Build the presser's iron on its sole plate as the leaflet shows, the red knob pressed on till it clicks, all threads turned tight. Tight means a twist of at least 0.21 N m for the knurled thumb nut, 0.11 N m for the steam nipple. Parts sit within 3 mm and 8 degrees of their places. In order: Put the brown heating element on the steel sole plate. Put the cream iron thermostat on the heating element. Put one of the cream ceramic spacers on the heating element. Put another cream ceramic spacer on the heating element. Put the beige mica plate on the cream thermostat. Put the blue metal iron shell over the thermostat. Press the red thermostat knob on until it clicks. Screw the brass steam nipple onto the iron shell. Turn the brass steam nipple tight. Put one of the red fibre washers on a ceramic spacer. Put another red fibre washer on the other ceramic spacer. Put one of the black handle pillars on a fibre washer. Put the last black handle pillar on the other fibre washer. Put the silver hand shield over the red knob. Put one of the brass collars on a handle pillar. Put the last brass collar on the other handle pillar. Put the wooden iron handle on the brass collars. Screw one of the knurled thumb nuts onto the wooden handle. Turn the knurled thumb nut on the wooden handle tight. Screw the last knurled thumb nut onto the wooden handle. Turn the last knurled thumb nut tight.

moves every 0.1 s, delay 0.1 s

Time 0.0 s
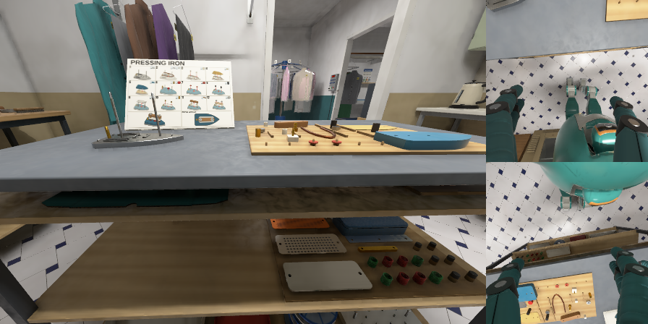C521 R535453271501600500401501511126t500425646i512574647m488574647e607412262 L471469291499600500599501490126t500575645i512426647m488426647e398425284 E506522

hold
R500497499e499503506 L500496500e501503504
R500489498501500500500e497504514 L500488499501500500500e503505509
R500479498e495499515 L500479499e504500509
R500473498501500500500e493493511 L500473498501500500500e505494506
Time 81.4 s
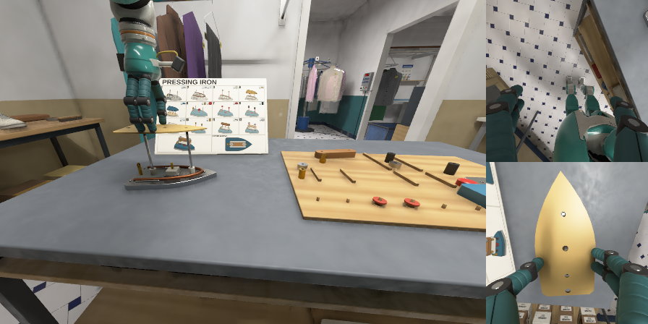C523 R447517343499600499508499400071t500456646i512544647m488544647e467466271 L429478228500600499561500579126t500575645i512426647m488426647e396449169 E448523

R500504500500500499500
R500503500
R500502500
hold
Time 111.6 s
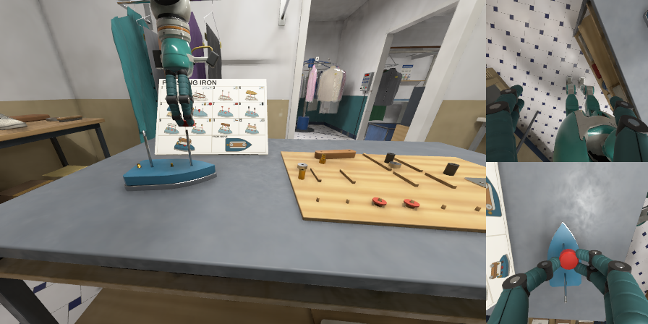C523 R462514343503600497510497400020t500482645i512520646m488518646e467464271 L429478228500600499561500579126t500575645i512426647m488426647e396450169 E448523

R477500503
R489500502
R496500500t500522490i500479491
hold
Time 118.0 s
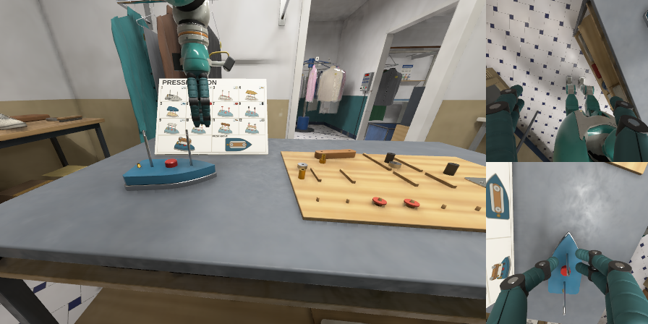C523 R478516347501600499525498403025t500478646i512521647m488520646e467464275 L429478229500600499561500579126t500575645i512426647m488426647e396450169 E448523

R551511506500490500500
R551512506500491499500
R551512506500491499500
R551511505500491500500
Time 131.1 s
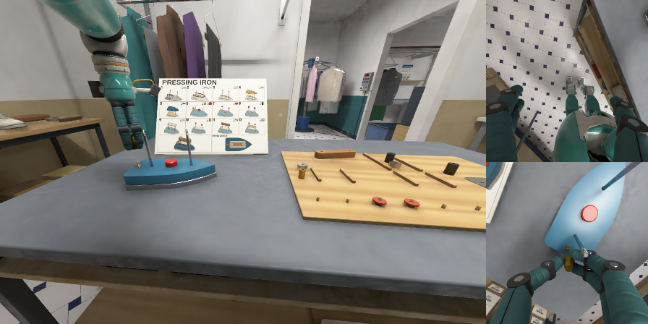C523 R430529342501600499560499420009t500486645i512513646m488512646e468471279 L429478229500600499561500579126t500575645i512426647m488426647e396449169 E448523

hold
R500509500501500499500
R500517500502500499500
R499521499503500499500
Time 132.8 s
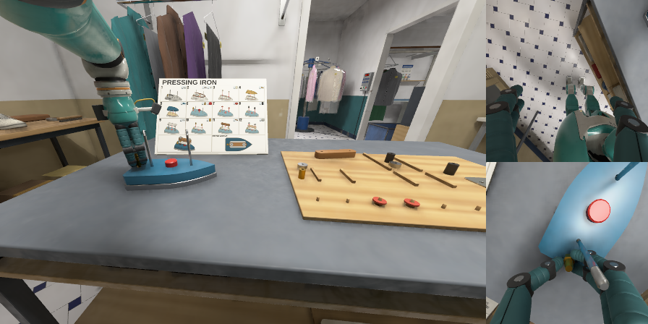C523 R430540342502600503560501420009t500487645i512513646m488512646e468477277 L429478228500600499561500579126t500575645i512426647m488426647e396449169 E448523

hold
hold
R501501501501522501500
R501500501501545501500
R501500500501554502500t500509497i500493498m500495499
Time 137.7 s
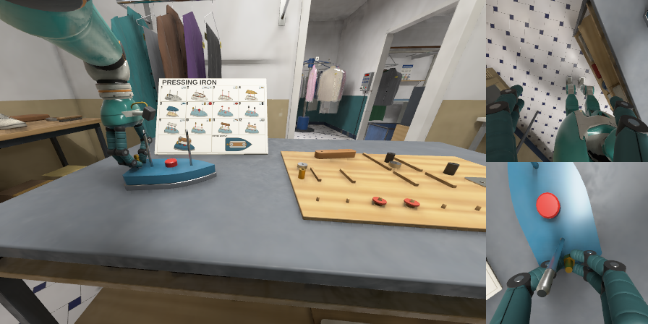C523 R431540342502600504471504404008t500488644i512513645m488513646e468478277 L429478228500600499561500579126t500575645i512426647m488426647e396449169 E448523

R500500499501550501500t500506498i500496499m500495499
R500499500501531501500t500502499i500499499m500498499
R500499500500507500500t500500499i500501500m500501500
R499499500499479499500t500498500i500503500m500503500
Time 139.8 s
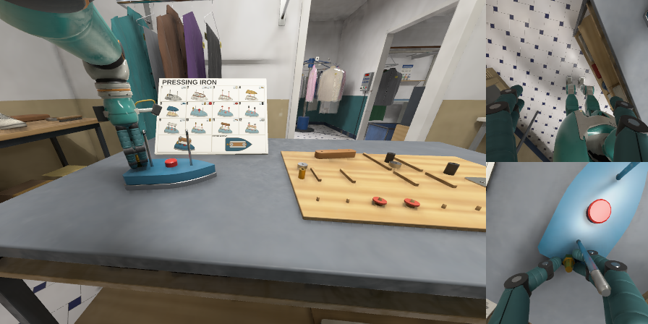C523 R430540342502600503560501420014t500484645i512515647m488516646e468478277 L429478228500600499561500579126t500575645i512426647m488426647e396449169 E448523

R500501500500513501500t500503499i500497499m500498499
R500501500501534501500t500505498i500496498m500497499
R500500500501548501500t500503499i500497499
R500500500501553502500t500503498i500497499
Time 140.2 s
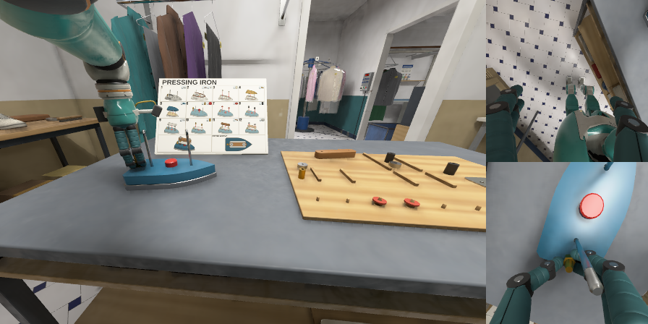C523 R430541342502600504530503405010t500487645i512513646m488514646e468478277 L429478229500600499561500579126t500575645i512426647m488426647e396449169 E448523

R501500500501554502500t500505498m500497499
R500500499502554502500i500496499m500496499
R500500499502554502500t500507497i500495498m500495498
R500500499501554502500t500508497i500494498m500495498e500495500
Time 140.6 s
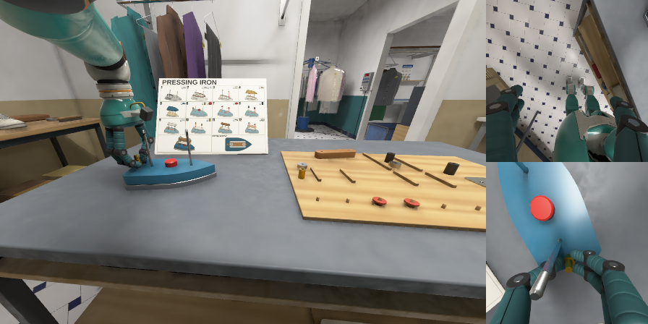C523 R431541342502600504453504412009t500487645i512512646m488513646e468478276 L429478229500600499561500579126t500575645i512426647m488426647e396449169 E448523

R500499500500542501500t500504498i500497499m500498499
R499499500500520501500t500500501i500501500m500501500
R499499500500493500500t500499500i500502500m500502500
R499499501500467499500t500497500i500504500m500504500
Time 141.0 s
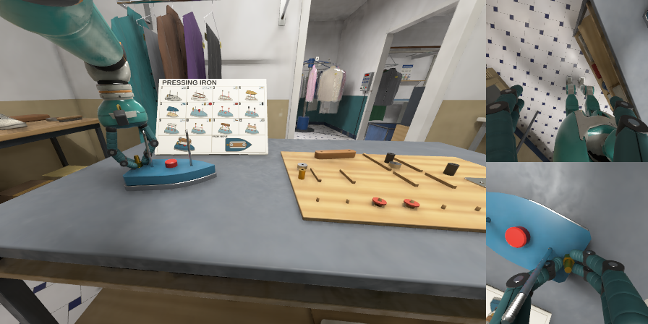C523 R431541342502600503417503444010t500486645i512512646m488513646e468477276 L429478228500600499561500579126t500575645i512426647m488426647e396450169 E448523

R499499501499451498500i500504500
R499500501499446498500t500498499
R499500500499446498500t500500499i500501500m500500501
R499501500499446498500
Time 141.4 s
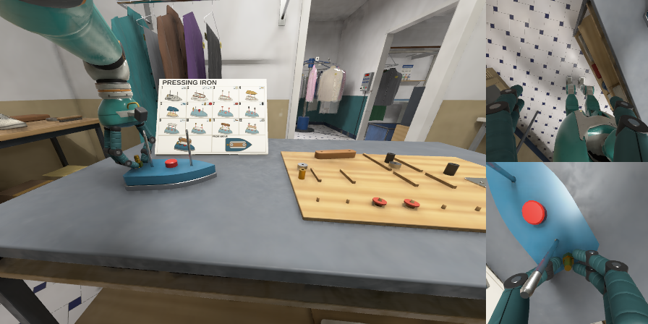C523 R430540343502600504476504403017t500483645i512517646m488517646e468477277 L429478229500600499561500579126t500575645i512426647m488426647e396450169 E448523

R499500500498446498500t500503501i500496501m500497501
R500500500498446498500m500496500
R500500499499458499500t500503501i500496500
R500501500500480500500t500500499i500498498m500499499
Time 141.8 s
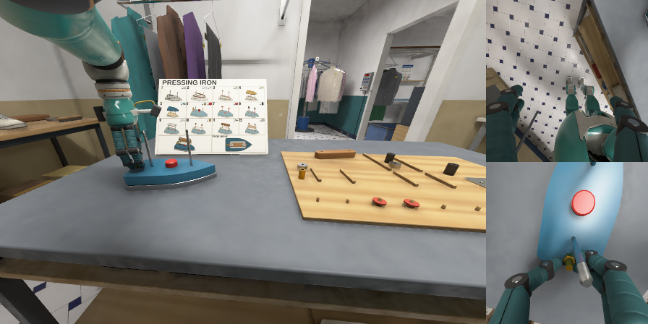C523 R430540342502600503552501414012t500485645i512515647m488514647e468478277 L429478229500600499561500579126t500575645i512426647m488426647e396450169 E448523

R500501500500507500500t500503498i500496498m500497499
R500501501501534501500t500506497i500495498m500495498
R501500501501549502500t500507497i500494498m500494498
R501500500501553502500t500507497m500494497
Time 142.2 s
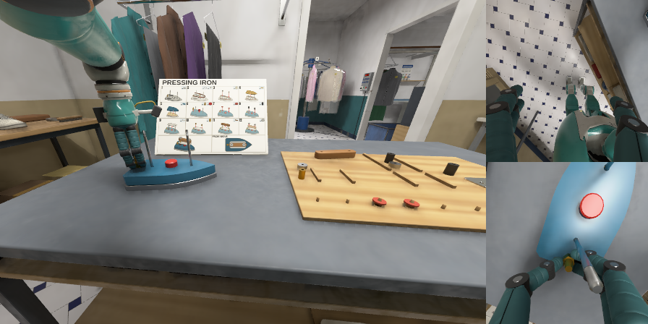C523 R430541342502600503540502408010t500486644i512514646m488513646e468478277 L429478229500600499561500579126t500575645i512426647m488426647e396450169 E448523

R501500500501554501500t500508497i500493497m500492497
R501500500502554501500i500493498m500493498
R501500500502554502500
R500499499501554502500
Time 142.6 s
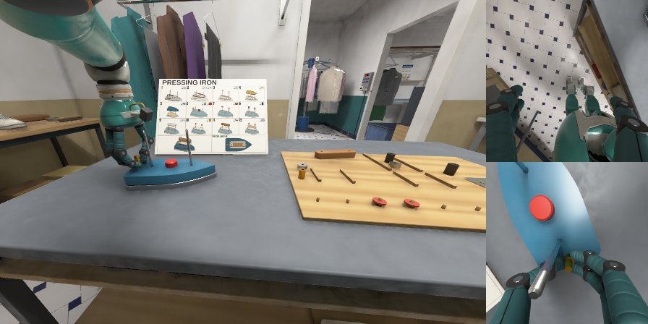C523 R431541342503600504453504412008t500487644i512513646m488512646e468478276 L429478228500600499561500579126t500575645i512426647m488426647e396450169 E448523

R500499500501542502500t500504499i500497499m500497499
R500499500501521501500t500501500i500501500m500501500
R500499500500493500500t500499500i500502500m500502500e499496500
R499499501499466499500t500498500i500503500m500503500
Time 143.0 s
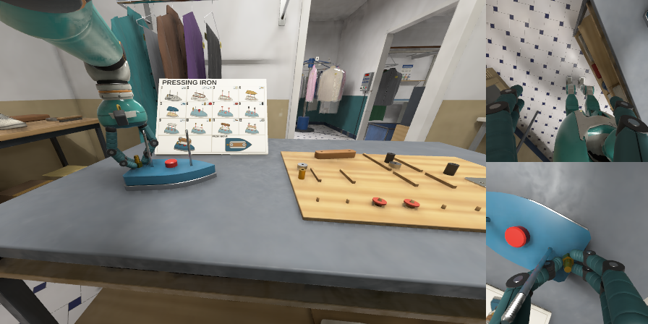C523 R431541342502600504418504443010t500486645i512513646m488513646e468477276 L429478228500600499561500579126t500575645i512426647m488426647e396450169 E448523

R499500501499451498500t500498499
R499500500499447498500
R499500500499446498500t500500499
R499500500499446498500t500501500
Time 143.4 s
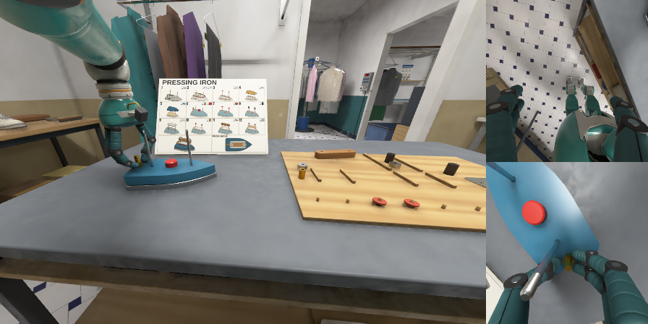C523 R431540342502600504466504406015t500484644i512516646m488515646e468477277 L429478228500600499561500579126t500575645i512426647m488426647e396450169 E448523

R499501500498446498500t500502501i500496500m500497500
R499501499498446498500
R500500500499458499500t500500501i500499500m500500501
R500501500500480499500t500501499i500498499m500499499
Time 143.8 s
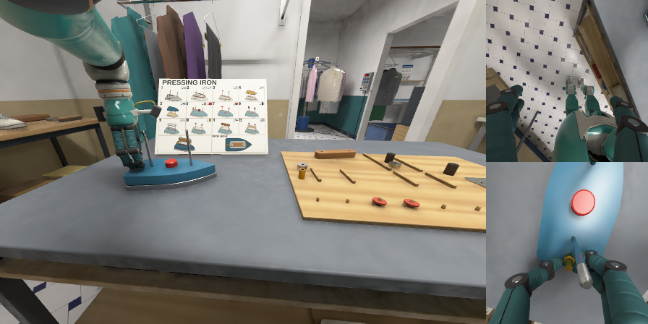C523 R430541342502600503552501414012t500485645i512515647m488513646e468478277 L429478228500600499561500579126t500575645i512426647m488426647e396450169 E448523

R500501501501507500500t500505497i500495497m500496498
R501501501501534501500t500507497i500494498m500495498
R501500501501549502500t500505499i500495499
R501499500501553502500t500505499m500495499
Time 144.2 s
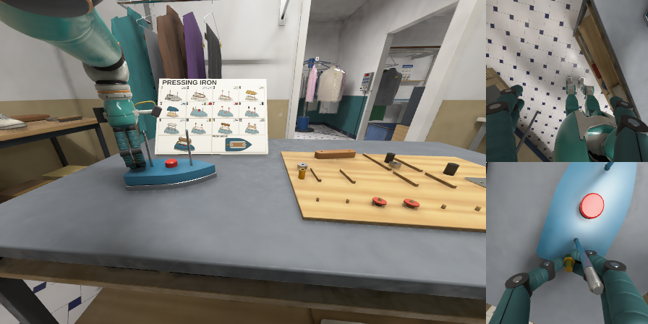C523 R430541342502600504540502408010t500486644i512513646m488513646e468478277 L429478228500600499561500579126t500575645i512426647m488426647e396450169 E448523

R501500500501554502500t500506498i500495498m500494498
R500500500501554502500t500507497i500494498m500493498
R500500500501554501500
R500500499502554501500t500509497i500493498m500493498e499496498
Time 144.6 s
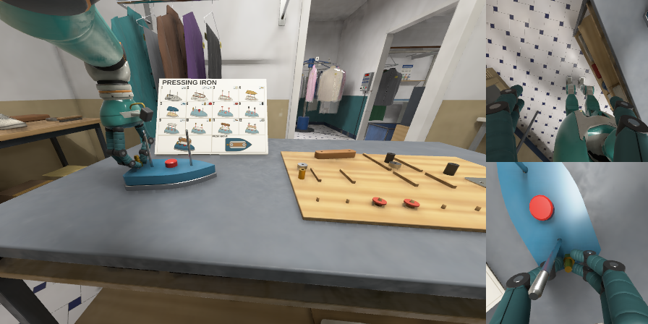C523 R431541342502600503462504408009t500487645i512513646m488512646e468478277 L429478228500600499561500579126t500575645i512426647m488426647e396450169 E448523

R500500499501542501500t500504498i500497499m500497499
R500499500500520501500t500500499i500501500m500501500
R500499500500493500500t500499500i500502500m500502500
R499499500500467499500t500498500i500503500m500503500
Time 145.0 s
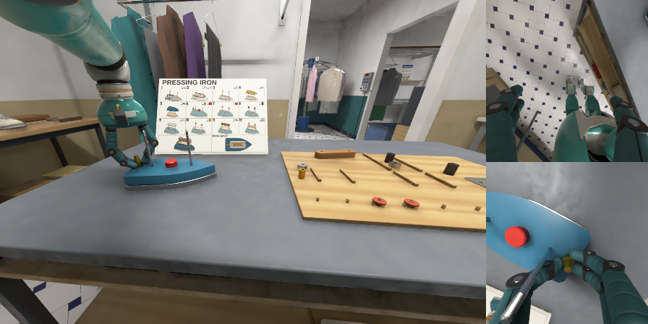C523 R431541342502600503417504444010t500486645i512513646m488512646e468477277 L429478228500600499561500579126t500575645i512426647m488426647e396450169 E448523

R499499501499451499500t500497500i500503500m500503500
R499500501498446498500t500498500
R499500500499446498500m500502500
R499500500499446498500
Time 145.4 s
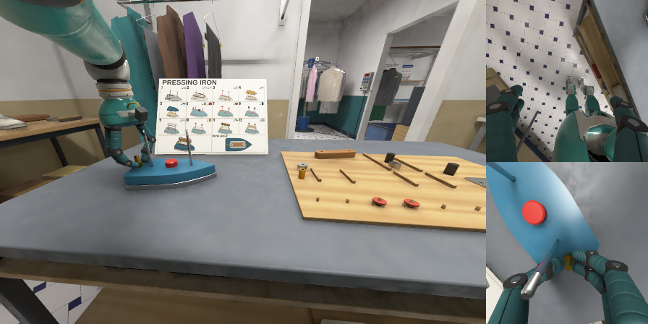C523 R430540342502600503466504406016t500483645i512516646m488515646e468477277 L429478228500600500561500579126t500575645i512426647m488426647e396449169 E448523

R499500500499446498500m500501500
R500501500498446498500t500499500i500501500m500502500
R500501499499458499500
R500500500500480500500
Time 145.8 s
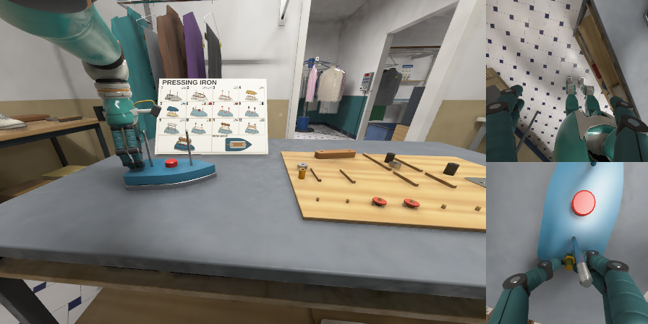C523 R430540342503600503545502411017t500482645i512517646m488517646e468478277 L429478228500600500561500579126t500575645i512426647m488426647e396449169 E448523

R500499500500495500500t500499500
R500500500i500501500
Rt500499501
hold
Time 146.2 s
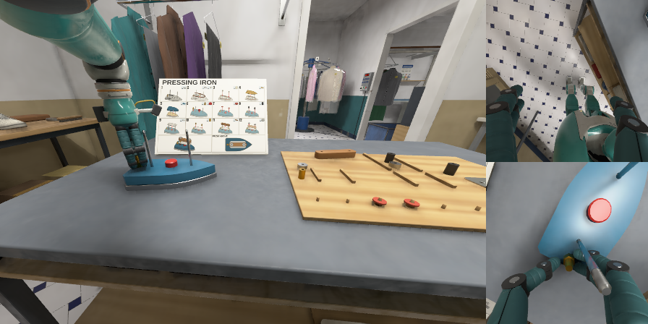C523 R430540342502600503560502420020t500481645i512518646m488518646e468478277 L429478229500600499561500579126t500575645i512426647m488426647e396449169 E448523

Rt500503500i500497500m500497500
Rt500505500i500496500m500496500
Rt500505500
R500500500500501500500i500496500m500496500
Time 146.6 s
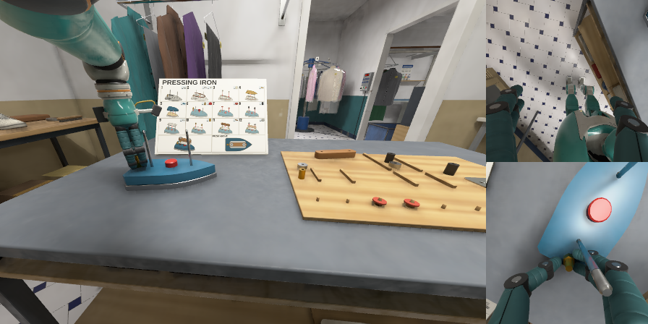C523 R430540342502600503560502420014t500484645i512516646m488515646e468478277 L429478228500600499561500579126t500575645i512426647m488426647e396449169 E448523

R500501500500505500500t500503499i500498500m500498500
R500501500501523501500t500506497i500495498m500495498
R500500500501542501500t500508497i500494498m500494498
R501500500501552502500i500495498
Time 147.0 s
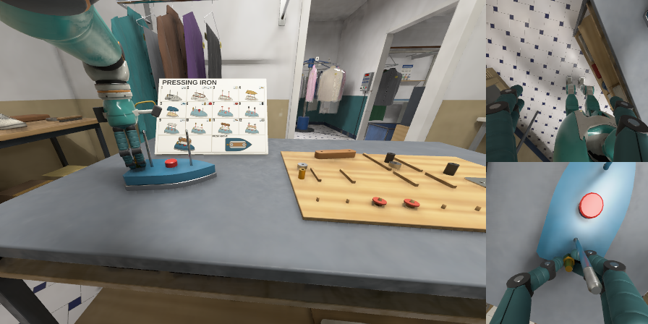C523 R430541342502600504539503408010t500487645i512514646m488513646e468478277 L429478228500600499561500579126t500575645i512426647m488426647e396449169 E448523

R501500500501554502500t500507497
R500500500501554502500t500508497i500494498
R500500499501554502500m500495498
R500500499501554502500t500509497m500494498e499496499
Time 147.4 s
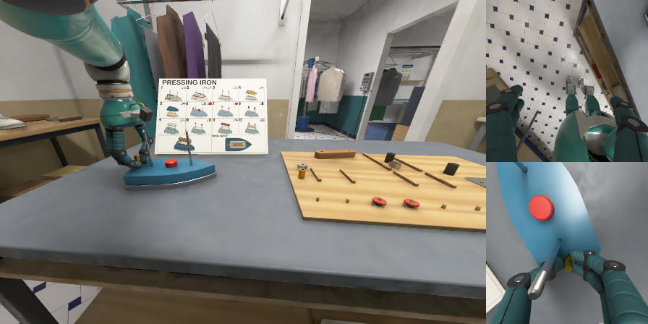C523 R431541342502600503452504412009t500487645i512513646m488512646e468478276 L429478228500600499561500579126t500575645i512426647m488426647e396449169 E448523

R500499499501550501500t500507498i500496499m500496499
R500499499501532501500t500502499i500499500m500499500
R499499500500508500500t500499500i500501500m500501500
R499499500499479499500t500498500i500503500m500502500
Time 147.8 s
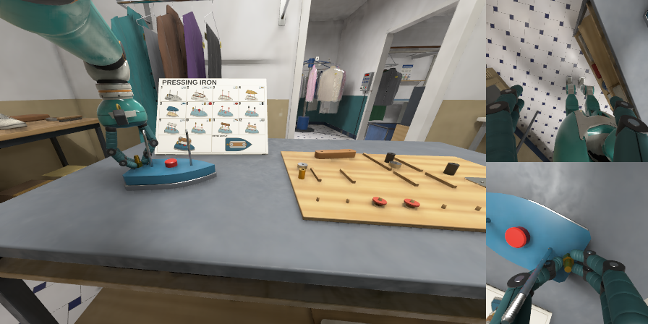C523 R431541342502600504417504444010t500486646i512513646m488512646e468477276 L429478228500600499561500579126t500575645i512426647m488426647e396449169 E448523

R499499501499457499500t500498499i500504500m500504500
R499500500499448499500t500498499m500504500
R499500500499446498500t500500499i500501500m500502500
R500500500499446498500i500499500
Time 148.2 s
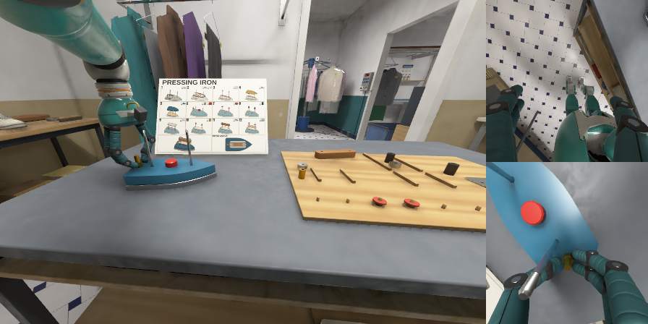C523 R430540342502600503475504403016t500483645i512517646m488516646e468477277 L429478228500600500561500579126t500575645i512426647m488426647e396449169 E448523

R500500500499446498500t500503501i500497501m500497501
R499501500499446498500t500503501i500496501m500496501
R499501500499449498500t500500501i500499500m500499500
R500501500499469499500t500503498i500497498m500497498
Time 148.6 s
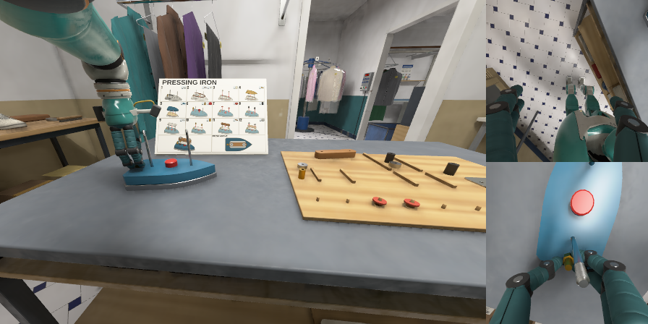C523 R430540342502600504551502414012t500485646i512515647m488514647e468478277 L429478228500600499561500579126t500575645i512426647m488426647e396449169 E448523

R500501500499493500500t500507496i500494497m500495497
R500500501500521501500t500506497i500495498m500496498
R500500501501543501500t500506498m500496499
R501499500502552502500i500495498
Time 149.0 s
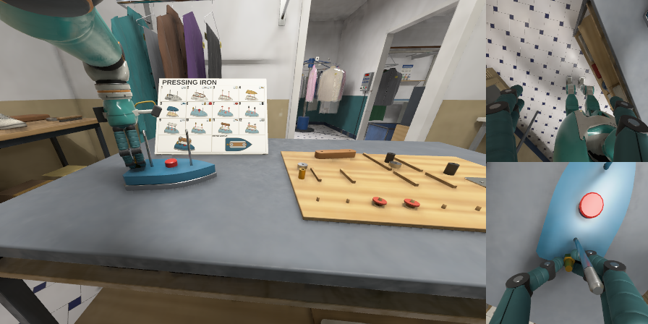C523 R430541342502600503530502405009t500487644i512514646m488513646e468478277 L429478228500600499561500579126t500575645i512426647m488426647e396449169 E448523

R501499500502554502500t500507498i500494498m500495498e499496498
R501500500501554502500t500508497i500493498m500494498
R501500500501554502500
R500500499501554501500t500509497i500493498m500494498
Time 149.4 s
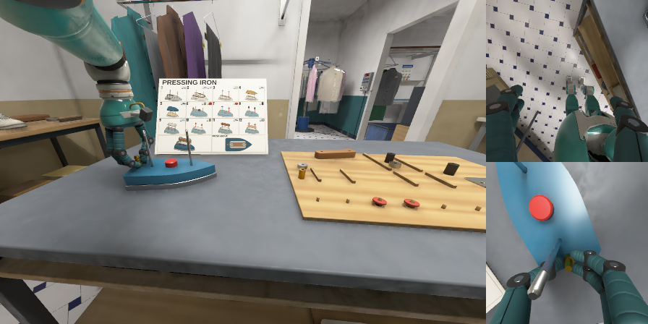C523 R431541342502600503461504408009t500487645i512513646m488512646e468477277 L429478228500600500561500579126t500575645i512426647m488426647e396449169 E448523

R500499499501550501500t500507497i500495498m500495498
R500499499501531501500t500502499i500499500m500499500
R500499499501508501500t500499500i500501500m500501500
R499499500500479500500t500498500i500503500m500503500
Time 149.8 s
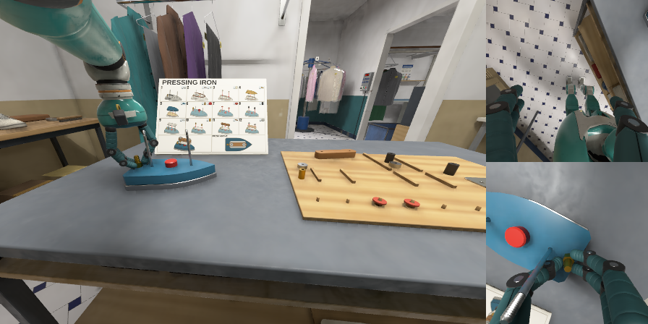C523 R431541342502600504417504444010t500486645i512513646m488512646e468477276 L429478228500600499561500579126t500575645i512426647m488426647e396449169 E448523

R499499501499457498500t500497500i500504500m500504500
R499500501498448498500
R500500500498446498500t500500499i500501500m500501500
R500500500499446498500t500500499m500501500
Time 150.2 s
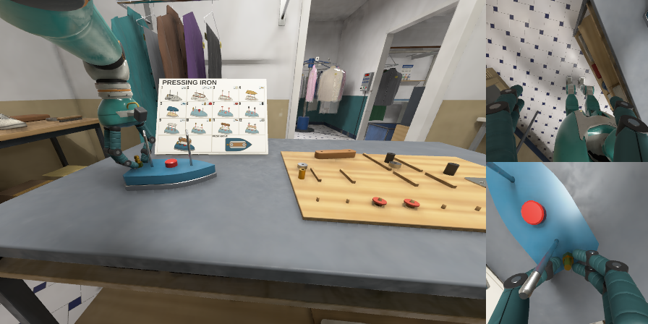C523 R430540342502600503465504406016t500483645i512517646m488516646e468477277 L429478229500600500561500579126t500575645i512426647m488426647e396449169 E448523

R499500500499446498500t500503501i500497501m500497501
R499501500499446498500t500503501i500496501e500498501
R499500500499450499500
R499500500499469499500t500502499i500498499m500498499
